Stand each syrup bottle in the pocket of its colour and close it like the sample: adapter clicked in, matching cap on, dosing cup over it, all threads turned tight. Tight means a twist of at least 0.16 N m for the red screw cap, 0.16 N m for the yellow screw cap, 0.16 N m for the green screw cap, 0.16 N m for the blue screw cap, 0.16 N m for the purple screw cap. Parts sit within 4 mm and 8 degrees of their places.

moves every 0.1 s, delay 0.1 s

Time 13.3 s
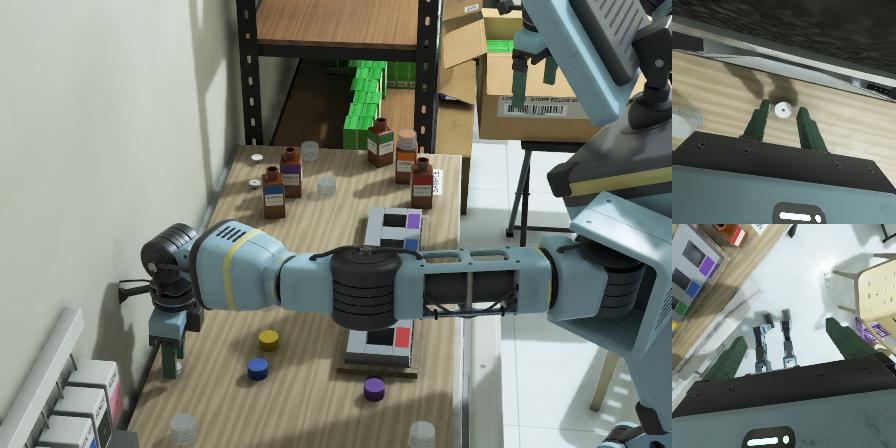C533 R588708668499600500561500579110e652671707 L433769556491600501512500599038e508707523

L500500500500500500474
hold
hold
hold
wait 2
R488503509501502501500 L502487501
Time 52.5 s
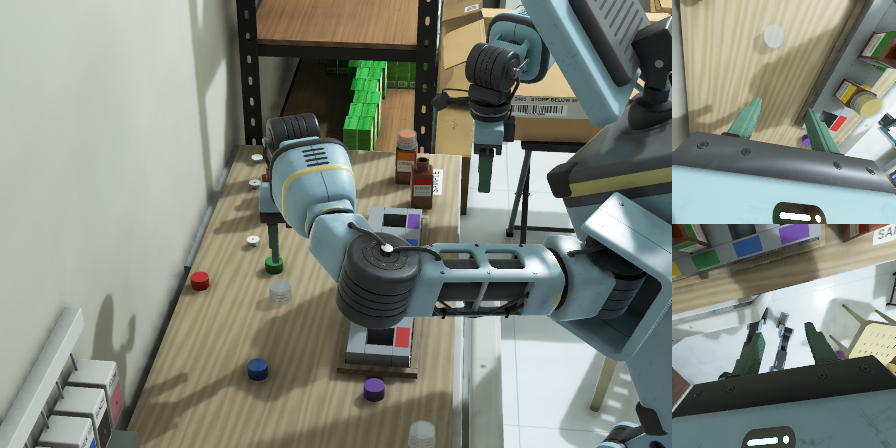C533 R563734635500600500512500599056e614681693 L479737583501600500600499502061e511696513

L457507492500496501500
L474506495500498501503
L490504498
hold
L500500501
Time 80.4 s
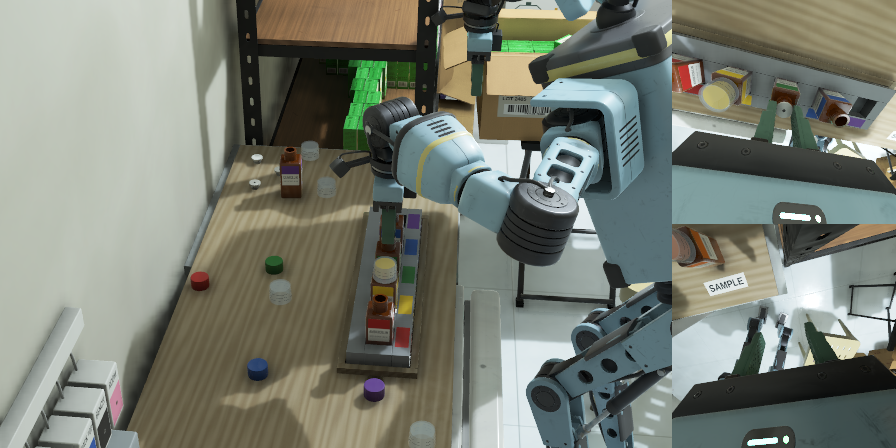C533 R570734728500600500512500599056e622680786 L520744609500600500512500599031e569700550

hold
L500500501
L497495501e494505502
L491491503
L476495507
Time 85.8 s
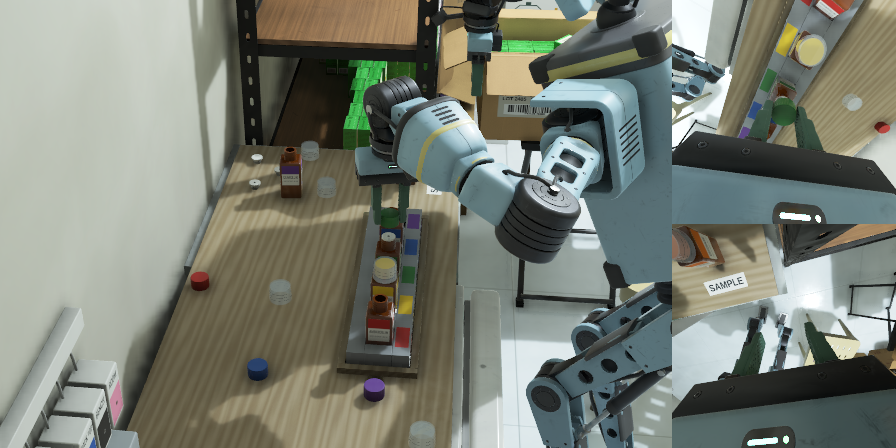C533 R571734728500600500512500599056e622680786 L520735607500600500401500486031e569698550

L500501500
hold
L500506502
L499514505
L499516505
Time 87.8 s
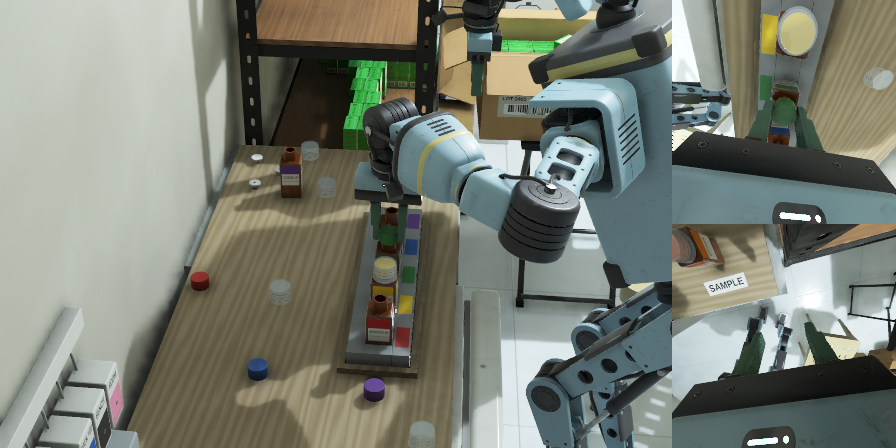C533 R570734728500600500512500599056e622680786 L520745609500600500405500531031e569699550

L500501500500556500500
L499501500500556499500
L500501500500556499500e499504500
L500501500500555500500
L500501500500555500500
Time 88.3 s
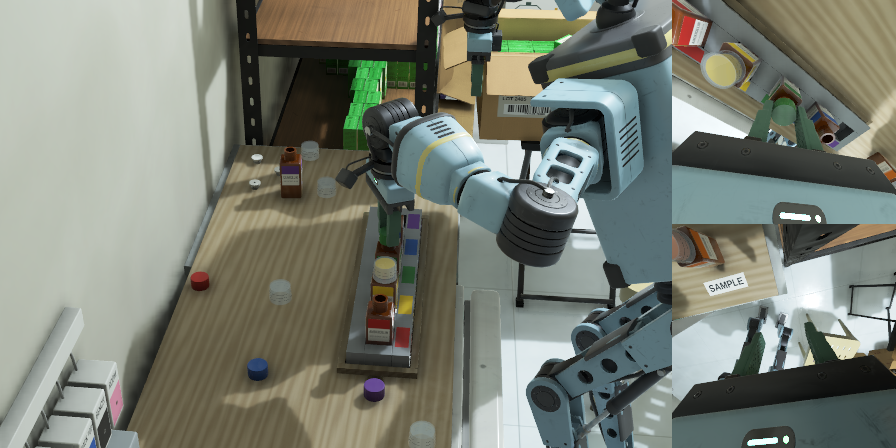C533 R570734728500600500512500599056e622680786 L520745609500600500481500598031e569700550

L500501500500556499500e500503499
L500501500500556499500
L500501500500556499500e499503500
L501501500500556499500
L501501500500556499500e499503500
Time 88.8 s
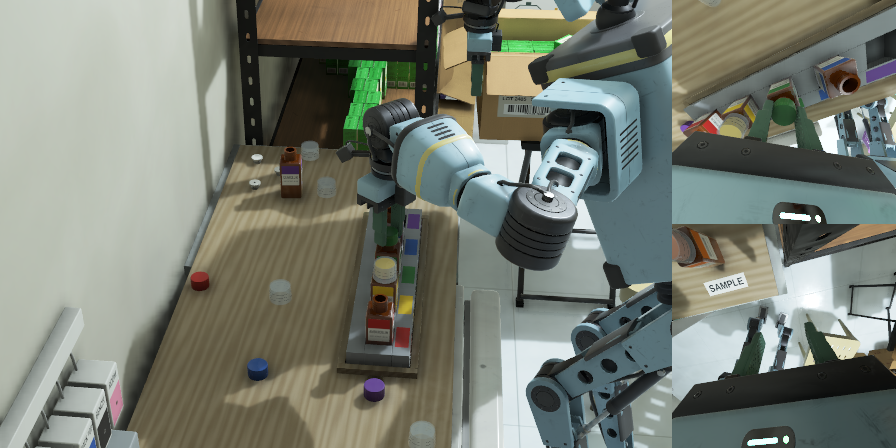C533 R570734728500600500512500599056e622680786 L520745609499600500577501564031e569701550

L500501500500555499500
L500501500500555499500e499503500
L501501500500556499500
L501501500500556499500e499504500
L500501499500556499500
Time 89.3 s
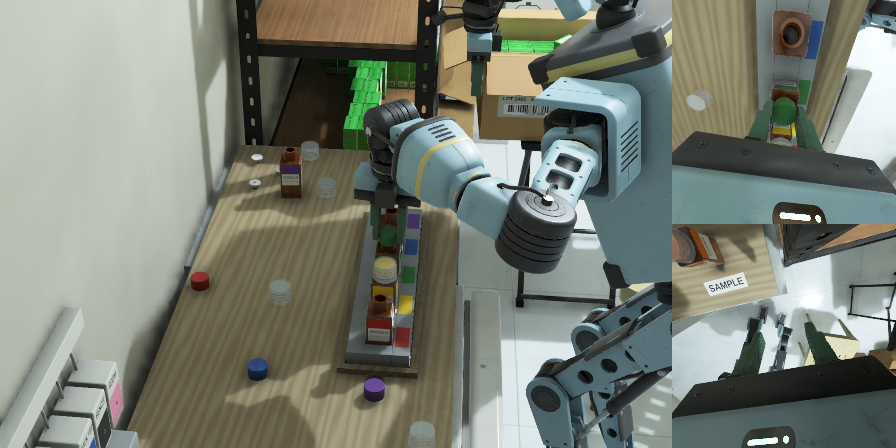C533 R570734728500600500512500599056e622680786 L520745609499600500593501464031e569703550

L500501499500556499500
L501501500499555499500e498503500
L501501500499555499500
L500501499499556499500
L500501499500556499500e499504500
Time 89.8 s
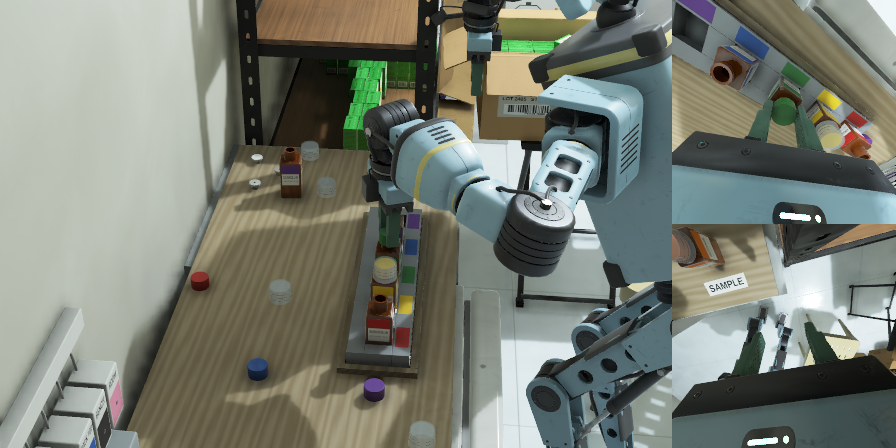C533 R570734728500600500512500599056e622680786 L520745609500600500514500401031e568704550

L500501499500556499500
L500501499499552500500
L500501500499532500500
hold
hold
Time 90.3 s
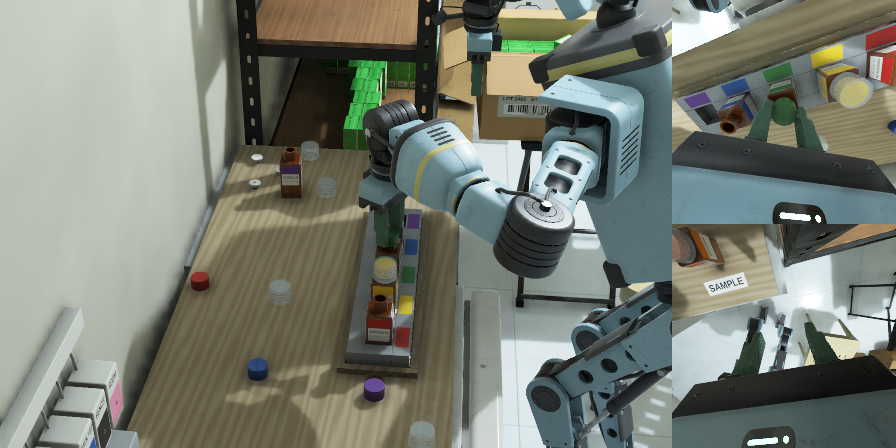C533 R570734728500600500512500599056e622680786 L520746609500600500438500422031e568705550

hold
L500501499500500500515
hold
hold
hold
L500500501499487500500
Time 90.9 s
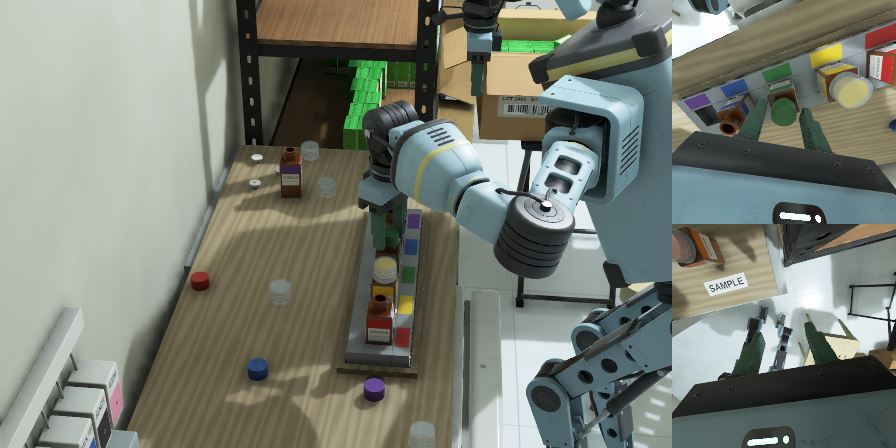C533 R570734728500600500512500599056e622680786 L520746609500600500437501422046e568705550

L500500500499465500500e499501500
L500500500500449501500
L500500500500444501500
L500500500500444500500e500499500
L500499500500444500500
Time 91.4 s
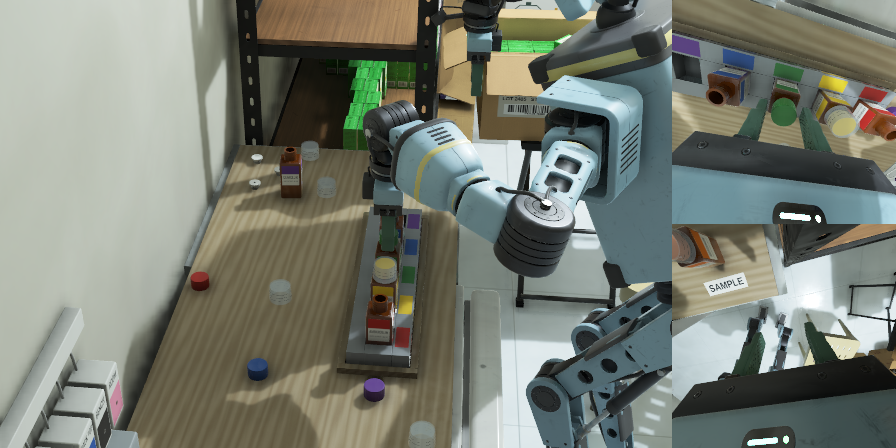C533 R570734728500600500512500599056e622680786 L520746609500600500500500400046e568704550

L500499500500444500500
L500500500500444500500e500500500
L500500500500444501500
L500500500500444501500
L500500500500444500500e500498500
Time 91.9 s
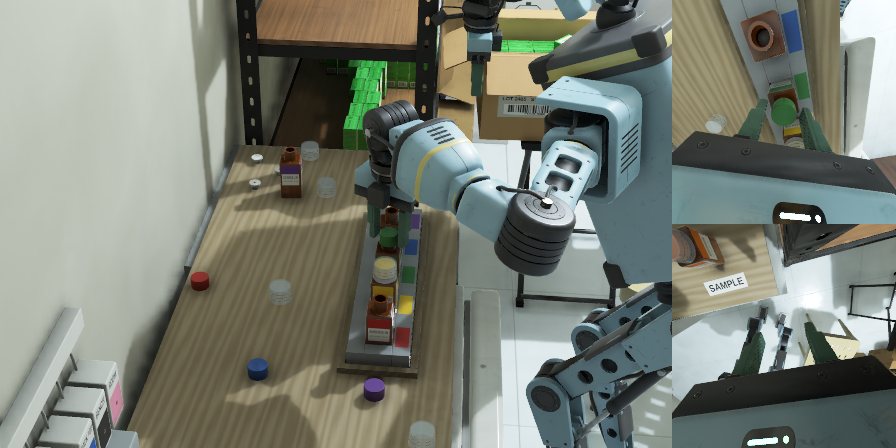C533 R570734728500600500512500599056e622680786 L520746609500600500588500452046e569704550

L500500500500444500500
L499500500500444500500
L500500500500444500500e500499500
L500500500500444500500
L500500500500444500500
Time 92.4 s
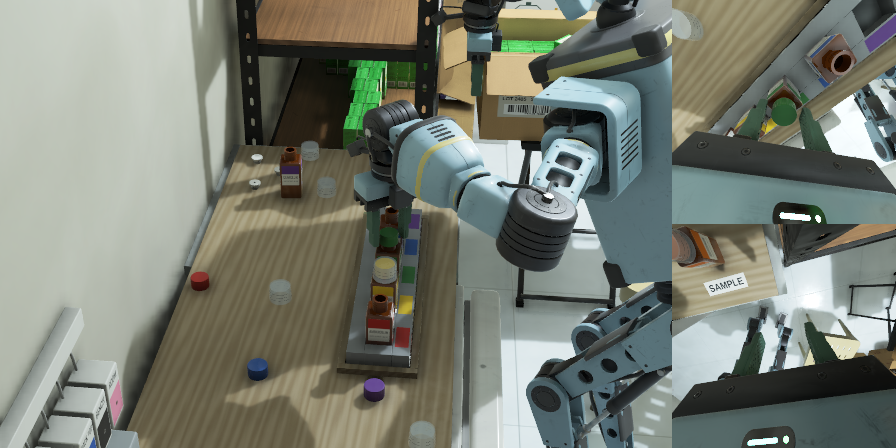C533 R570734728500600500512500599056e622680786 L520746609500600500584500554046e569702550

L500500499500444500500e501498500
L500500500500444500500
L500500500500444500500
L500500500500444500500e500499500
L500500500500444500500
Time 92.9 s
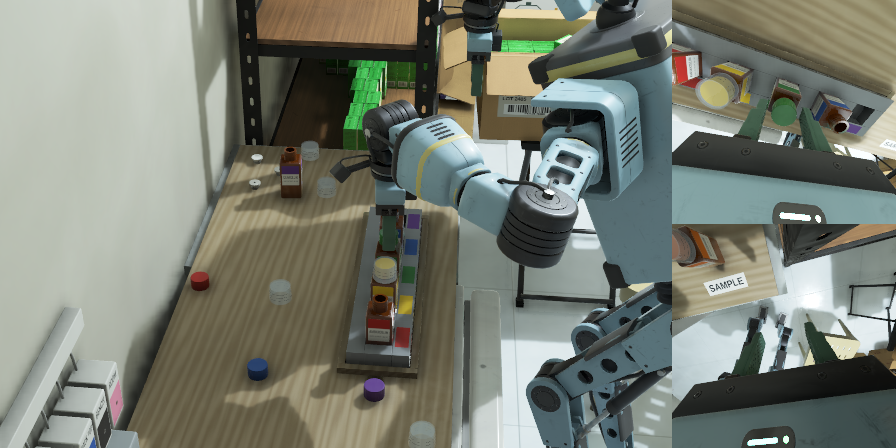C533 R570734728500600500512500599056e622680786 L520746609500600500482500598046e569700550

L500500500500444501500
L500500500499444501500e500498500
L500500500500444500500
L500500500500444500500
L501500500500444500500e501497500
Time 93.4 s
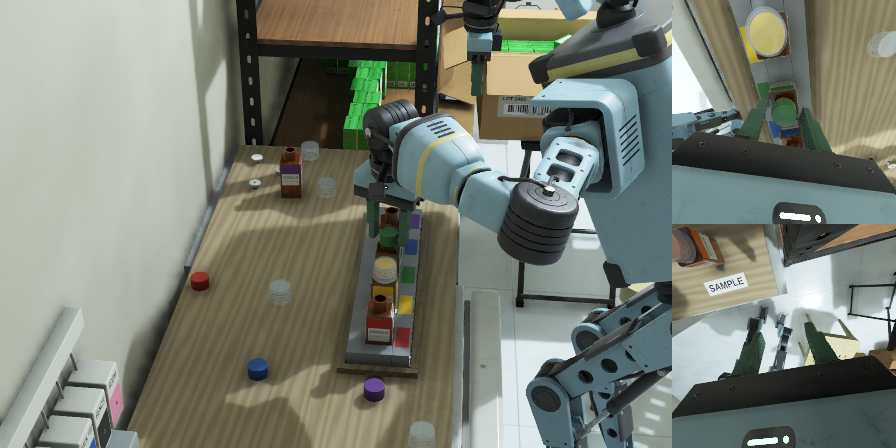C533 R570734728500600500512500599056e622680786 L520746609500600500409500541046e569699550

L500500500500457501479
L500500500500479500500
hold
L500500500500500500500
L500500500500513500500
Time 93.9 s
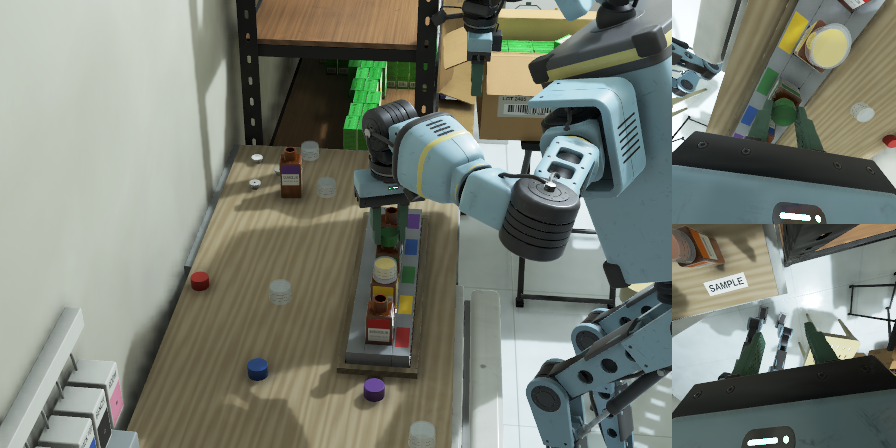C533 R570734728500600500512500599056e622680786 L520746609500600500402500481031e569698550

L500500500500536500493
L500501500500552500500e499505500
L500501500500556499504
L500500500500556499500
L501501500500556499500e499504500
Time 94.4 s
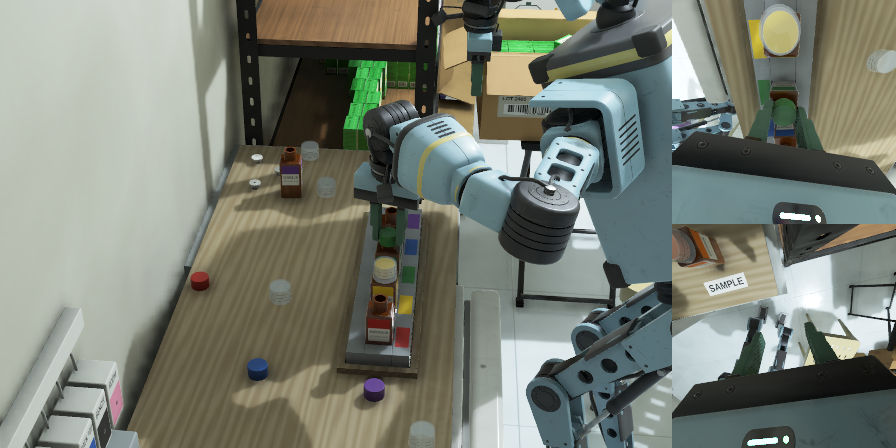C533 R570734728500600500512500599056e622680786 L520746609500600500412500547031e569699550

L501501500500556499500
L501500500500557499500
L501500500500557499500e498503501
L501501500499556499500
L500501500499556499500
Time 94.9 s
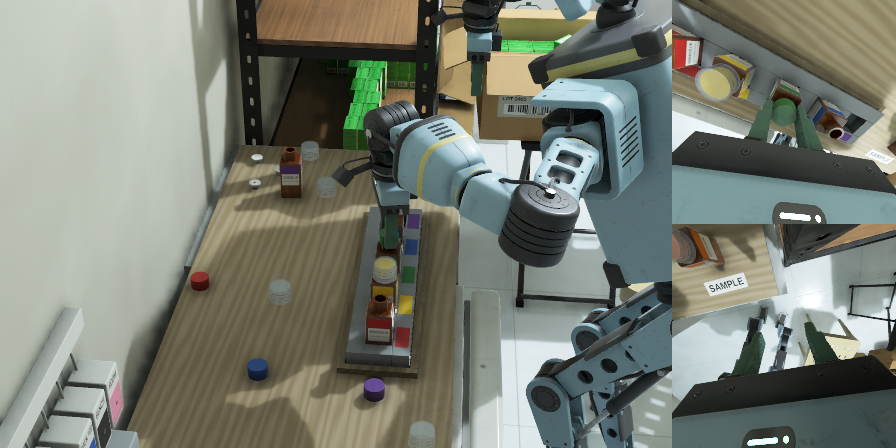C533 R570734728500600500512500599056e622680786 L520746609499600500500500600031e569701550

L500501500500556499500e499503500
L500501499500556499500
L500501499500557499500e498506500
L500501500499557500500
L500501500499556500500
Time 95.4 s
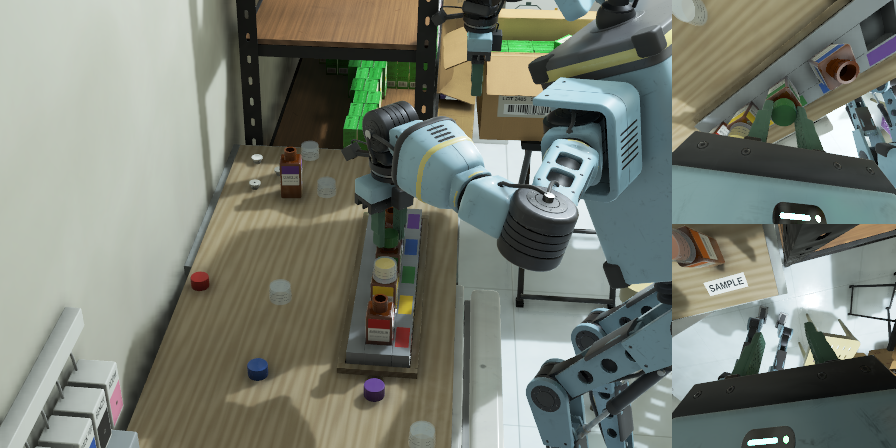C533 R570734728500600500512500599056e622680786 L520746609500600501588500548031e569702550

L500501499500556500500
L500501499500556500500e500504500
L500501500500556500500
L500501500499557500500
L499501500500557500500e499503500
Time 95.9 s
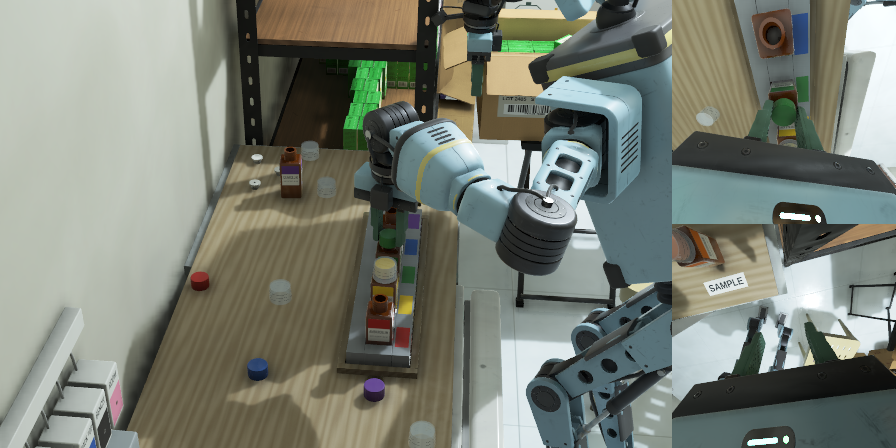C533 R570734728500600500512500599056e622680786 L520746609500600501584500446031e569703550

L499501500500556500500
L500501499500556500500
L500501499500557500500e500502500
L500501500500557500500
L500501500500556500500
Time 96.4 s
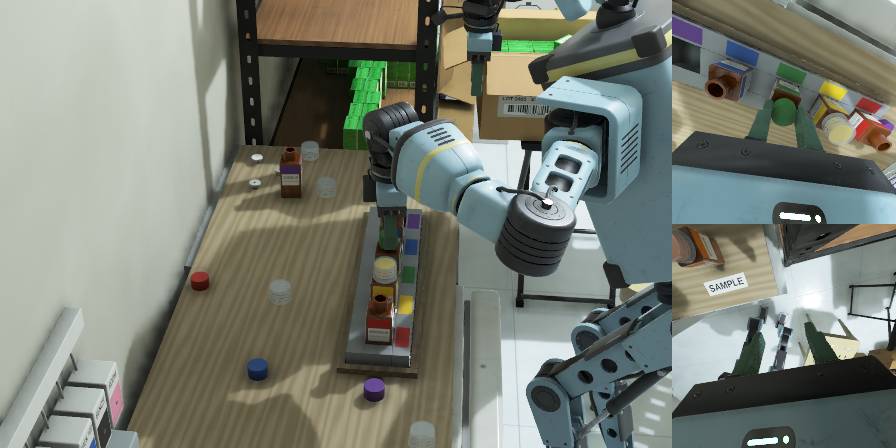C533 R570734728500600500512500599056e622680786 L520746609500600500481500402031e568705550

L500501500500543500500e499504500
L500500500500521500500
hold
hold
hold
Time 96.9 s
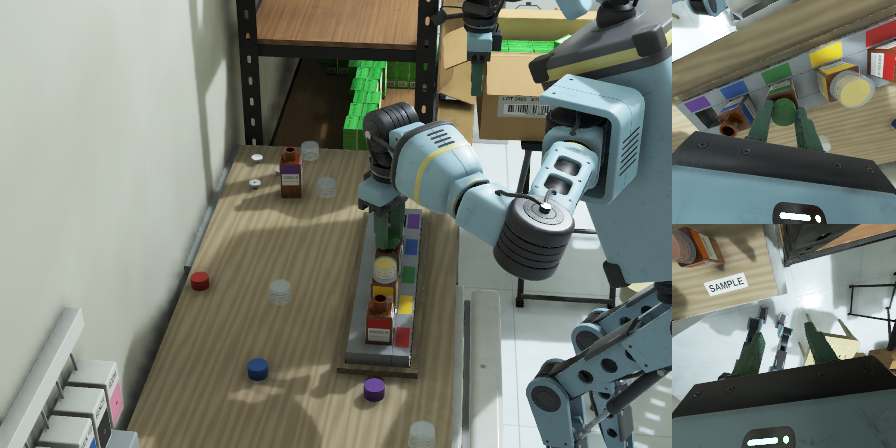C533 R570734728500600500512500599056e622680786 L520747609500600500436500424031e568706550

L500500500500500500515
hold
hold
hold
L500500500500487500500
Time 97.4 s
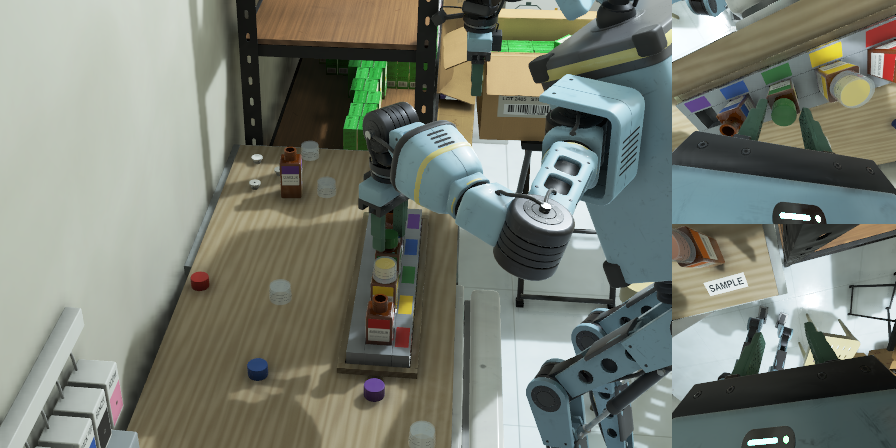C533 R570734728500600500512500599056e622680786 L520747609500600500435500424046e568706550

L500500500500465500500
L500500500500450500500
L500500500500446500500e500500500
L500500500500446500500
L500500500499446500500
